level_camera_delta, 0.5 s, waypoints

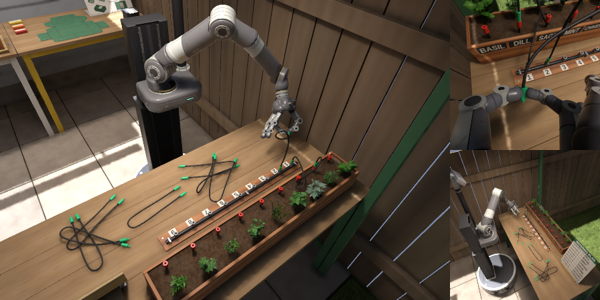R 342 910 1043, 19 74 -65, -96 -1 -29, 5, tips 0 -17 158, 30 117 163, 0 12 160, -30 117 163. Base. Camera 1873, 3 70 71, 100 -4 0

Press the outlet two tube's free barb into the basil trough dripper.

R602442495451483481495t500503498i500499501m500492495r500497503 B500500501
